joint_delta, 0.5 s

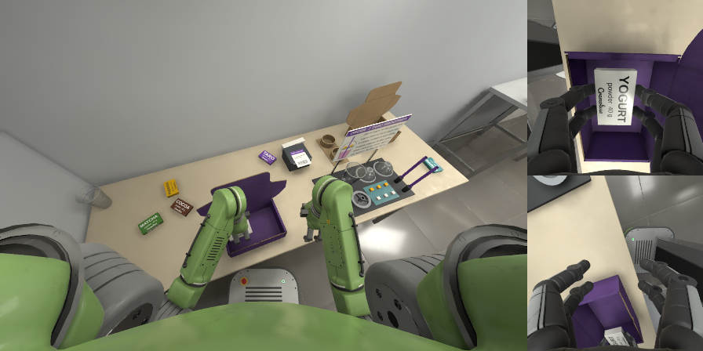R joints -8 -60 73 102 114 155 -58, 298 -167 141, 0 0 -100, -100 0 0, 70, tips 18 -43 147, 18 43 147, -18 43 147, -18 -43 147. L joints -26 -48 59 101 119 148 -14, 295 93 95, 0 1 -100, 94 35 0, 50, tips 18 33 146, 18 -33 146, -18 -33 146, -18 33 146. Torso joints 748. Base. Head 0 57. Camera 100 0 781, 54 0 -84, 0 -100 0

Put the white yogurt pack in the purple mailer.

R500500501499499501500499t500499500i500500500m500500500r500500500 L509585329507619340611485t500492498i500511498m500511498r500489498 B500500500
